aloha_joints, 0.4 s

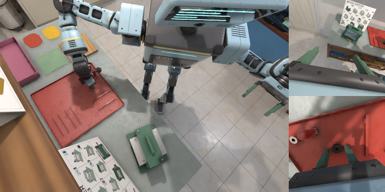R joints 90 109 -101 130 -108 58 -111, 225 -493 33, -1 0 -100, 69 72 0, 48. L joints 22 60 50 134 -76 90 -5, 367 368 352, 58 -52 -62, -67 -75 1, 110. Torso joints 412. Base. Camera 664 -170 947, -41 4 -91, -10 99 9
[0.379, 1.055, 0.867, 2.338, -1.323, 1.577, -0.094, 1.00, 1.569, 1.907, -1.769, 2.270, -1.887, 1.005, -1.933, 0.43, 0.412, 0.000, 0.000, 0.000]

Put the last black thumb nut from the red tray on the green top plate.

[0.379, 1.056, 0.865, 2.338, -1.324, 1.577, -0.094, 1.00, 1.553, 1.881, -1.794, 2.252, -1.919, 0.972, -1.909, 0.43, 0.412, 0.000, 0.000, 0.000]
